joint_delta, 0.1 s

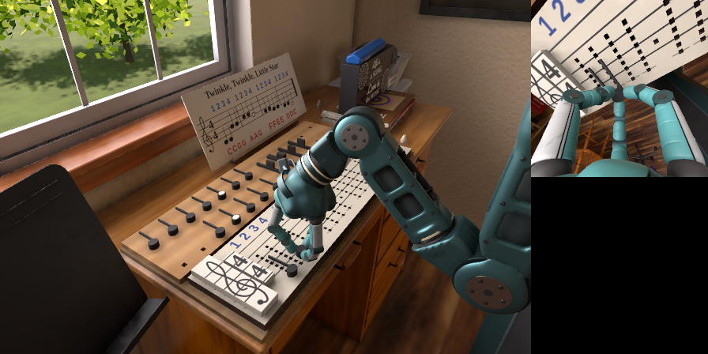R joints 43 -6 140 16 -96 163, 308 -168 65, 2 0 -100, -95 31 -2, 15, tips 0 -17 151, 13 8 150, -13 8 150. Torso joints 635. Base. Camera 432 315 528, -11 -84 -53, -99 15 -3

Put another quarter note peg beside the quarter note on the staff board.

R499494492499512496485t500508496i491495495m510494494 B500500500
